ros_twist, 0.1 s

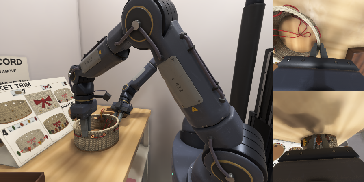R 486 -131 25, 17 69 -71, -97 25 1, 20. L 511 90 85, 0 0 -100, -9 100 0, 11. Base. Camera 213 520 347, 22 -95 -20, -97 -23 1

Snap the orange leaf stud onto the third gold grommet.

right_twist: {linear: {x: 0.001, y: 0.005, z: 0.000}, angular: {x: 0.00, y: 0.00, z: 0.00}}
right_gripper: {position: 0.000}
left_twist: {linear: {x: 0.000, y: 0.000, z: 0.000}, angular: {x: 0.00, y: 0.00, z: 0.00}}
left_gripper: {position: 0.000}
cmd_vel: {linear: {x: 0.000, y: 0.000}, angular: {z: 0.00}}
